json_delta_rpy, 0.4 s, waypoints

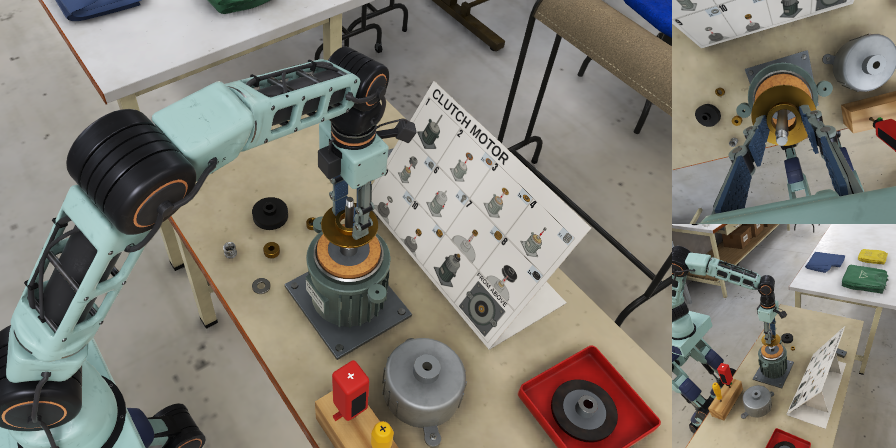R 535 54 268, 0 0 -100, 0 -100 0, 47. Base. Camera 140 -520 1130, 33 52 -79, 84 -54 0

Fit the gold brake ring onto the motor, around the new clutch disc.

{"arm": {"position": {"x": -0.2, "y": 1.4, "z": -21.1}, "rotation": {"roll": 0.1, "pitch": -0.2, "yaw": 0.0}, "grip": 0.26}}
